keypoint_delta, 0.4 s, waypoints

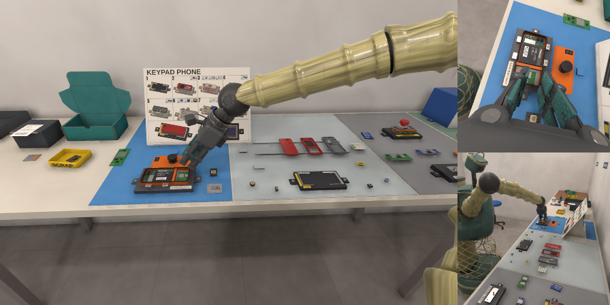R -119 391 550, -58 81 1, 2 0 100, 26. Base. Camera 469, 0 56 83, 100 0 0

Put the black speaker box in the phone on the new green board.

R556518529504500469496500515 B500500500
